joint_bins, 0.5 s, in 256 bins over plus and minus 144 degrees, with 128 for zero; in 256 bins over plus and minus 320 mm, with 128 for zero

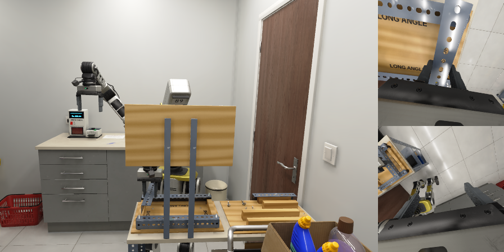R joints -7 140 31 74 -42 115 -166, 344 -359 479, 0 0 -100, 0 -100 0, 110. L joints 100 13 -104 84 -79 80 80, 463 16 107, -1 0 -100, 20 -98 0, 40. Torso joints 431. Base. Camera 1503 411 631, -96 -20 -17, -21 98 3

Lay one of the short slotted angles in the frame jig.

128 128 128 128 128 128 128 255 124 122 126 120 126 125 131 68 128 128 128 128
